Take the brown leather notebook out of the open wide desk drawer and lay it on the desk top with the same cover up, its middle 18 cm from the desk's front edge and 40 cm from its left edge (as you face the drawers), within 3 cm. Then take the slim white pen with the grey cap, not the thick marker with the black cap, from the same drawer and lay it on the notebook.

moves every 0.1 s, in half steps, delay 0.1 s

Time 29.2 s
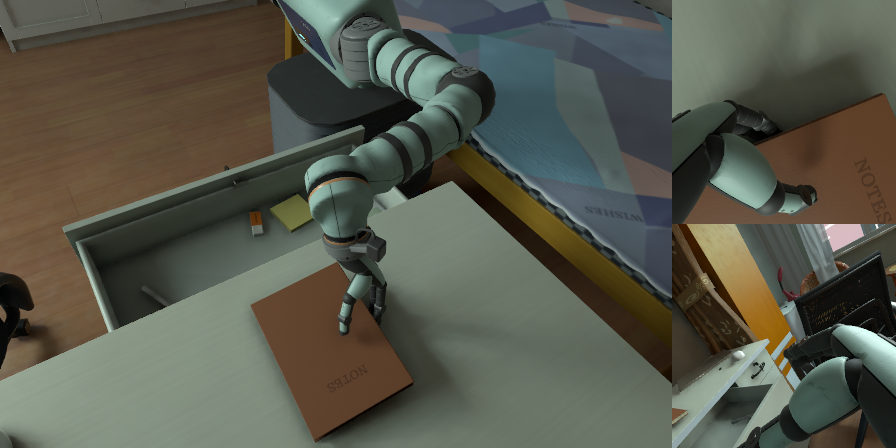C549 R426607492553525419418494444081t513490603i518589604m503590605e422579612 L521648330484574435430445455062t513495604i518416605m504422605e558601404

L521500515517498473500t500509500i500488496m500487500
L526494519513498480500i500501501m499486499
L526482519507500487500i500508504m499487499
L514456512501500496500i500510504m499490499
L493434504497500503500i500508502m500499500
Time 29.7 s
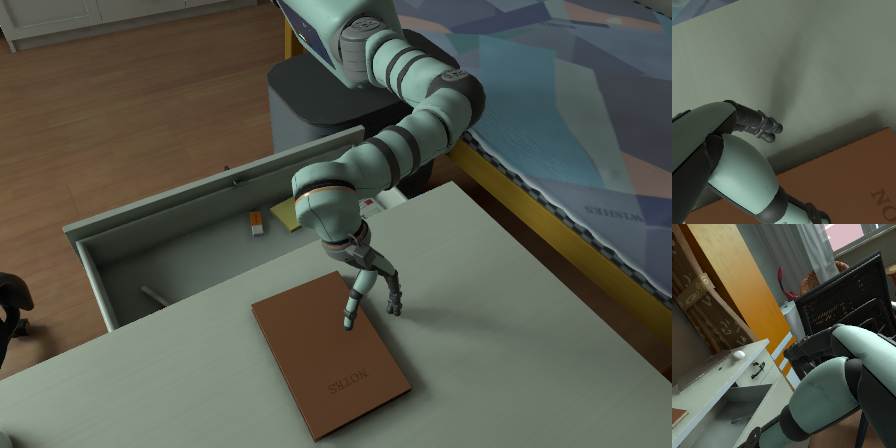C549 R426607492554525419418494444081t513490603i518589604m503590605e422580612 L526644334496581442422461450080t513504604i517413605m503406605e556601404

L466434504497500505500i500506500m500505500
L447444506497500505500i501501499m500507500
L451460507497500503500m500507500
L466474506497500503500m500506500
L485484505m500505500
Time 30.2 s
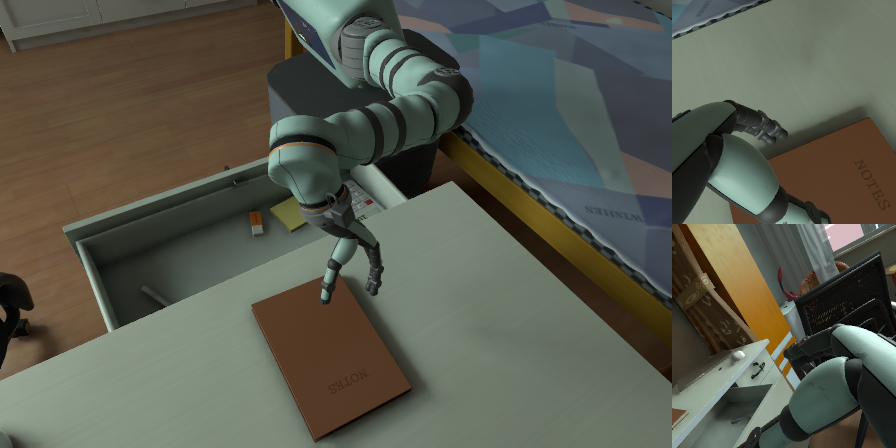C549 R426607493554525419418494444081t513490603i518589604m503590605e422580612 L516632335493580440424457451075t513504604i518418605m503414605e550600401

Lm500504500
hold
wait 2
Li499499500m500506500
Lt500503500i498497500m500523494
Lt500505499i496495499m501540476
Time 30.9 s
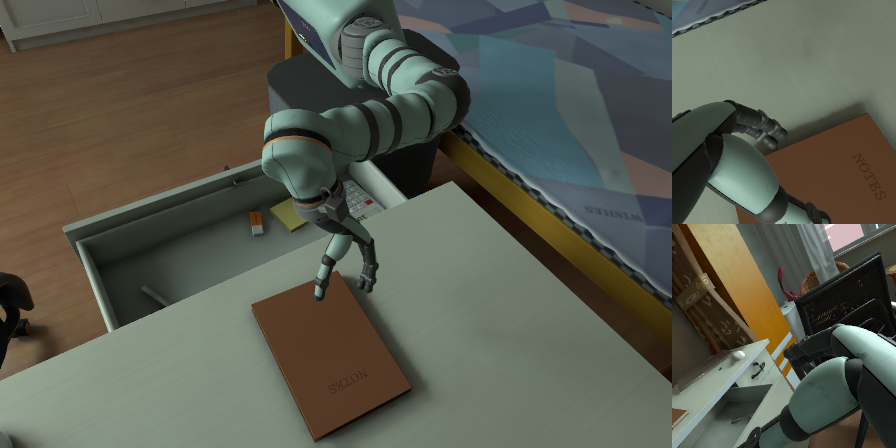C549 R426607493554525419418494444081t513490603i518589604m503590605e422580612 L515632335493580440424456452072t513504604i518417605m503421605e550600401

Lt500506499i496495499m502537462
Li497496499
Lm501507483
Lm500502494
Lm500501495
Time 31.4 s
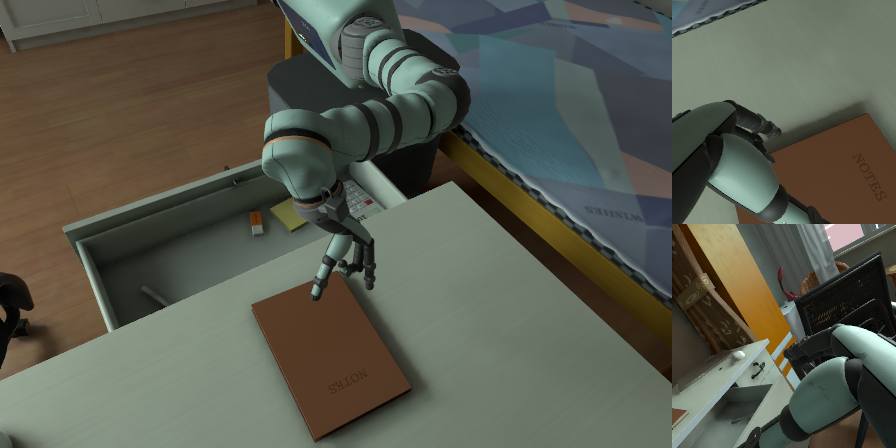C549 R426607493554525419418494444081t513490603i518589604m503590605e422580612 L515632335493580440424456452061t513510603i513411604m505463566e550600401

L497496503t500492501i500503501
L486500509t500489498i499508501m500500498
L470504515500504500500t500486493i500511497
L446510528500510500500t500487487i500512491
L423514539500512502500t500489489i500512487e467498492
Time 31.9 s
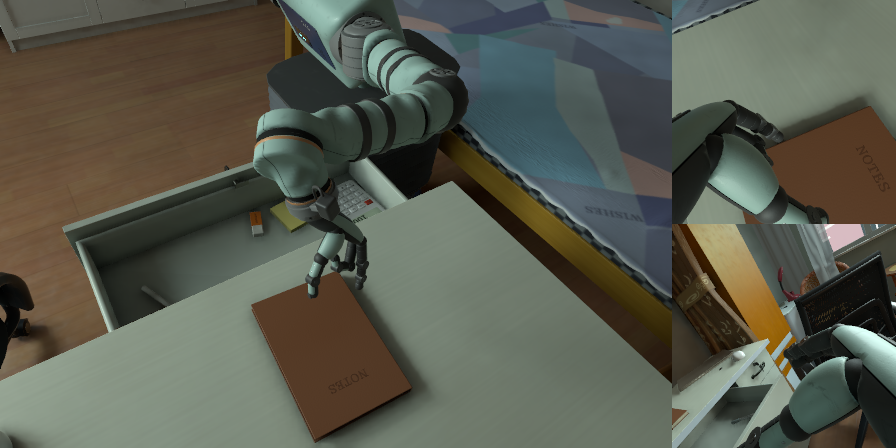C549 R426607493554525419418494444081t513490603i518589604m503590605e422579612 L510633337491580440423456453041t513497600i513422603m505464562e547600401

L409516544500514502500t500491493i500510490e459496492
L407518546500516502500t500498497e451498490
L407520546500514502500t500497499
L405518545500514502500t500499499
L405518545500516502500t500494499i501505499m500500499
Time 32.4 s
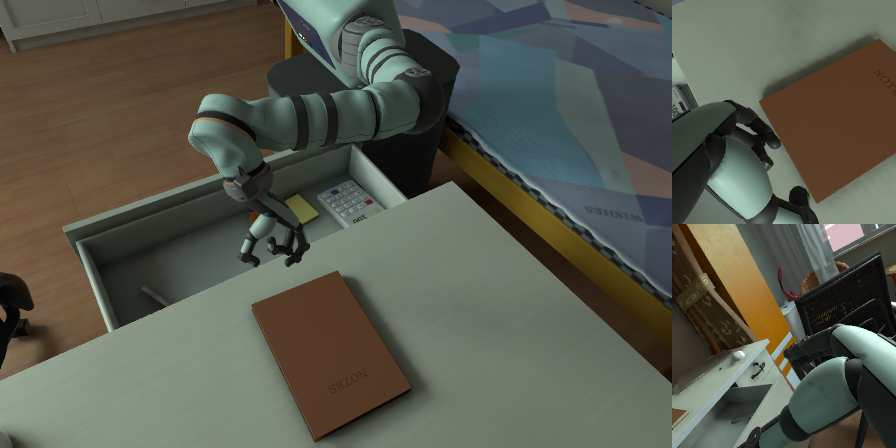C549 R426607493554525419418494444081t513490603i518589604m503590605e422579612 L484639348483579441418455464026t513487591i513434592m505464563e535600398

L407522544500516502500t500499500i500502500m500499500
L412530541500514502500t500497500i501504499m500500499
L417538536500514500500t501492498i502509497m500500498
L426552527501512496500t500501500i500499500m500500501
L436566520501510494500m500500501
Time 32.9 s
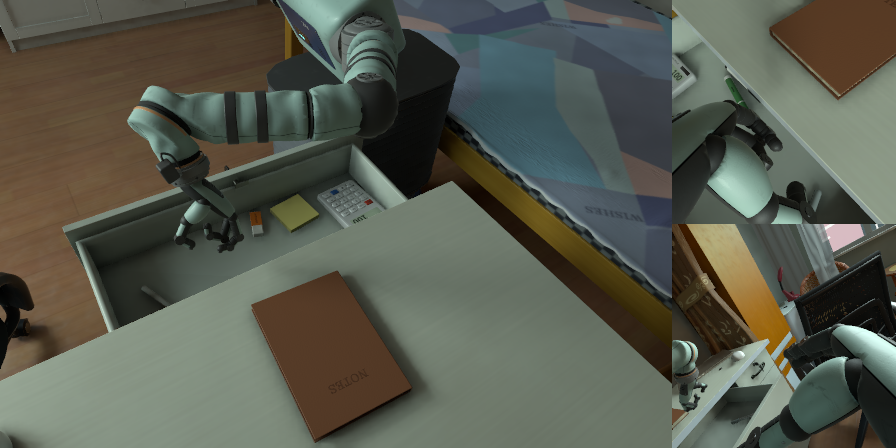C549 R426607493553525419418494444081t513490603i518589604m503590605e422579612 L459649359475579444414456476016t514481589i515441590m505463561e517604398

L450576511502508492500
L462580503500506492500e440544508
L469580501500506492500e444544511
L473574502500506492500
L479554501501504494500
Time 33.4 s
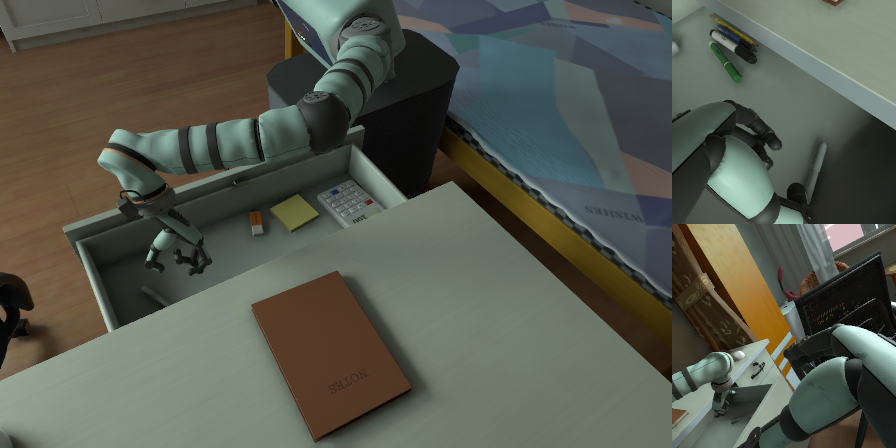C549 R426607493553525419418494444081t513490603i518589604m503590605e422579612 L446671360479582446409464481023t513485590i514436591m505463562e501616400

L487532501501502496500
L496512501
hold
hold
hold
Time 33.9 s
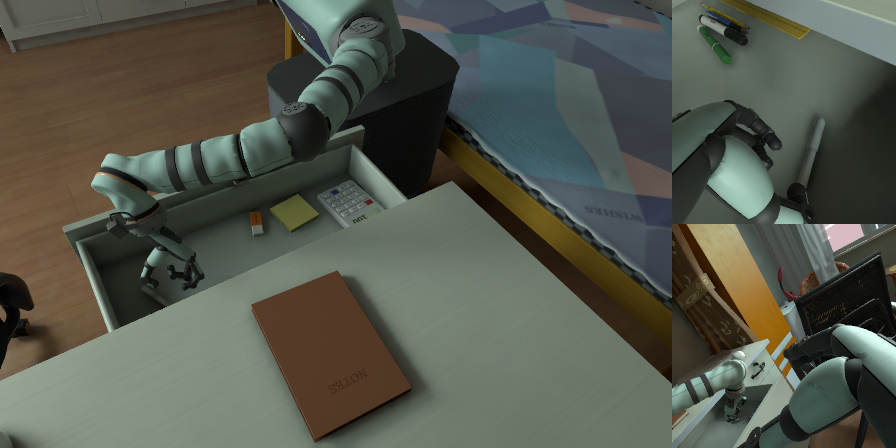C549 R426607493554525419418494444081t513490603i518589604m503590605e422580612 L444678360480582447408466482023t513485590i514436591m505463562e498619401

hold
L504496501
hold
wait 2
L503508497499500494500
L502522492501500486500
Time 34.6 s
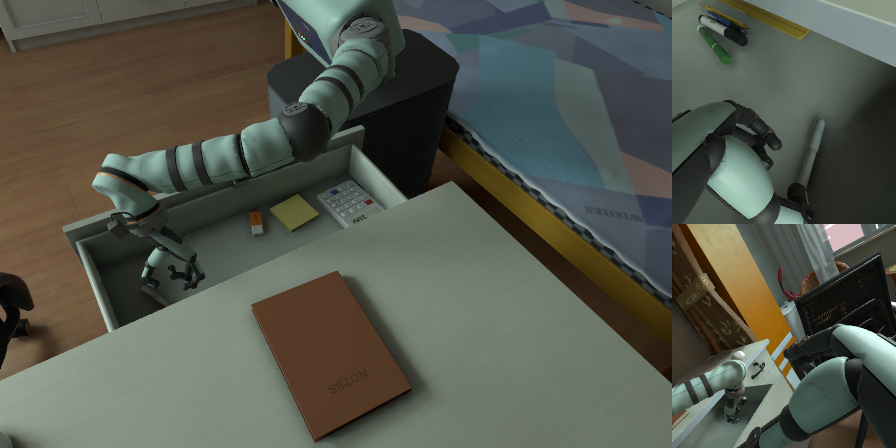C549 R426607493554525419418494444081t513490603i518589604m503590605e422580612 L444679360482583447407468482023t513485590i514436591m505463562e497620401

L499538487504498476500
L499546485503496470500
L500542492502498476500
L502532499499500485500
L506520501499500494500
